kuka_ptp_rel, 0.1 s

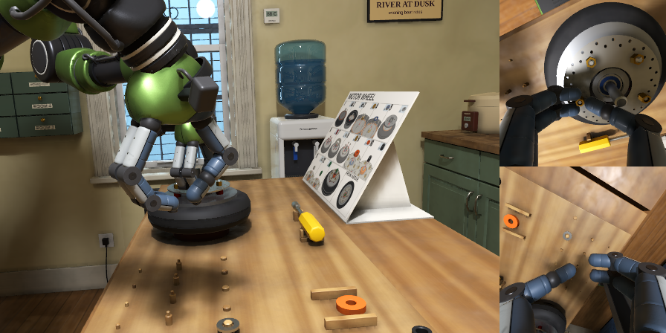R joints 33 -3 107 36 -86 119, 445 -382 169, 0 0 -100, -85 -52 0, 16, tips 0 -17 130, 12 16 131, -12 16 131. L joints -45 14 77 -39 -102 -76, 447 -50 108, 0 0 -100, 45 90 0, 5, tips 0 11 130, 12 -10 131, -12 -10 131. Torso joints 837. Base. Camera 486 -800 284, 7 98 -18, 100 -8 -4

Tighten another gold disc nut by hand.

R: GRIP(16.5)
L: PTP_REL {A1 0.00, A2 0.04, A3 -0.15, A4 0.01, A5 0.08, A6 0.06}
L: GRIP(0.0)
L: SET_index({index_x 0.0, index_y -1.1, index_z 0.2})
L: SET_middle({middle_x 0.0, middle_y 2.1, middle_z 0.1})
